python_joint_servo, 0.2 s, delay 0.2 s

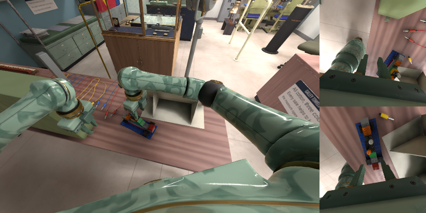R joints 72 7 -75 87 107 -122 67, 448 15 172, 1 0 -100, 76 -65 1, 46. L joints 57 48 -56 120 120 -133 -5, 395 221 195, -1 0 -100, 90 -44 -1, 28. Torso joints 384. Base. Camera 124 -17 614, 60 -14 -79, -23 -97 0
right.servo_j([1.249, 0.131, -1.317, 1.511, 1.876, -2.133, 1.169])
right.gripper.move(0.046)
left.servo_j([0.995, 0.832, -0.978, 2.093, 2.095, -2.330, -0.084])
left.gripper.move(0.028)
torso.move(0.384)
base.move(0.000, 0.000, 0.000)

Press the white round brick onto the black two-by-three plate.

right.servo_j([1.254, 0.375, -1.362, 1.863, 1.963, -2.139, 1.302])
